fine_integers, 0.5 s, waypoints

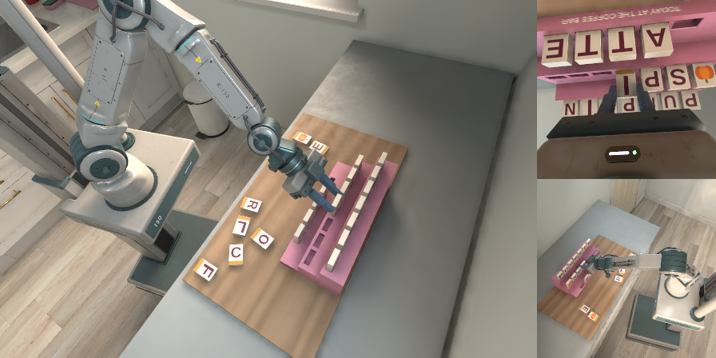R 652 59 117, 74 -18 -64, 24 97 0, 35. Base. Camera 670 -281 718, -26 50 -83, 95 30 -11
65224,5940,11676,2772,22554,-1226,3482,0,0,0

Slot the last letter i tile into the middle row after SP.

65199,5932,10851,2755,22624,-1245,2579,-1,2,0
